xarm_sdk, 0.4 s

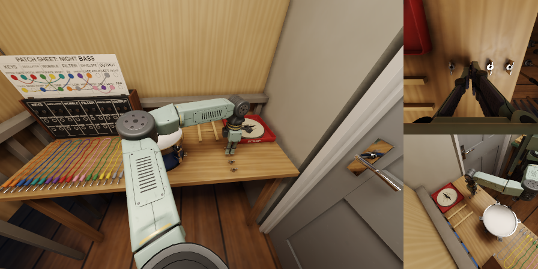R 657 -289 45, 0 0 -100, -98 20 0, 3. Head -16 39. Camera 239 -24 532, 75 -21 -63, -28 -96 0
arm.set_servo_cartesian([656.9, -289.2, 44.8, -180.0, -0.1, -101.3])
arm.set_gripper_position(23)
head.move(-16.0, 39.0)

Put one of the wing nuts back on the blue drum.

arm.set_servo_cartesian([685.4, -234.1, 128.2, -179.8, -0.2, -98.5])
arm.set_gripper_position(0)
